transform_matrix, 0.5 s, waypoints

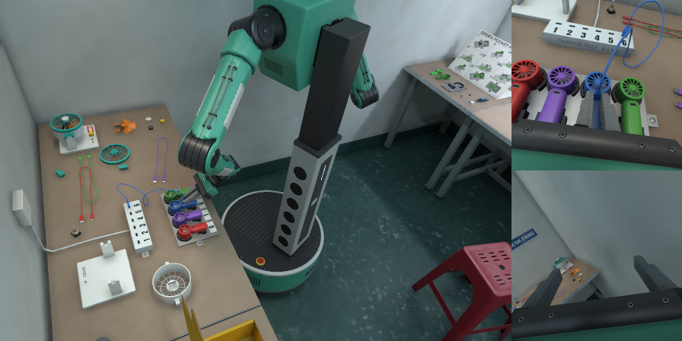R 352 -345 346, 83 55 -7, 51 -80 -30, 110. L 123 494 55, 34 75 -57, 91 -42 -1, 11. Base. Camera -608 1101 1126, 42 -59 -69, -76 -64 9
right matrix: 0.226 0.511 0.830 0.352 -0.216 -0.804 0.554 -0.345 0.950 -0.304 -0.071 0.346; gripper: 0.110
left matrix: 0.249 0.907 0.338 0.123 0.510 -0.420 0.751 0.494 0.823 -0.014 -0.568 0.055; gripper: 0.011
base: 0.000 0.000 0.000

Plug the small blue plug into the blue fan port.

right matrix: 0.225 0.511 0.830 0.352 -0.216 -0.804 0.554 -0.345 0.950 -0.304 -0.071 0.347
left matrix: 0.250 0.907 0.338 0.123 0.511 -0.420 0.750 0.495 0.822 -0.015 -0.569 0.058; gripper: 0.000
